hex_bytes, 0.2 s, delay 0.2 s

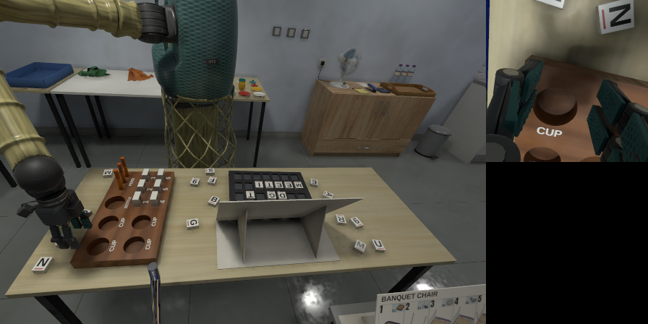R -445 609 411, 1 100 1, -5 -1 100, 58. Base. Camera 705, 5 59 80, 100 -9 0

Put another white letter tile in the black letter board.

9697378AF8008008007AE800800800
